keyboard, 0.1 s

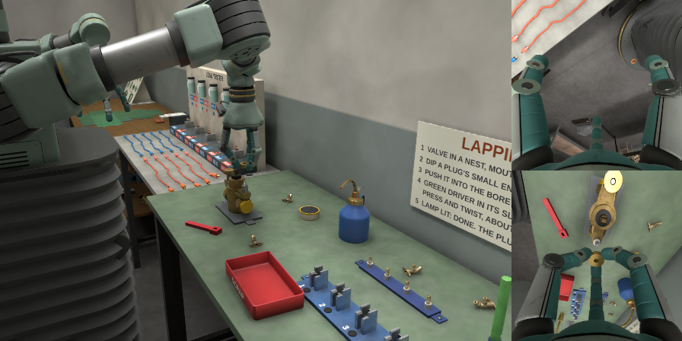R -35 317 986, 0 100 0, 99 0 16, 18, tips 0 -17 147, 14 8 146, -16 8 147. L -462 247 1295, 0 100 0, 43 0 -90, 142, tips 0 82 147, 71 -41 147, -71 -41 147. Base. Camera 468, -1 32 95, 100 3 0

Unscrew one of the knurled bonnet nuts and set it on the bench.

R> d8 f9 s8 e11 x15 thumb 0 1 -1 index -2 -1 -1 middle 2 -1 -1
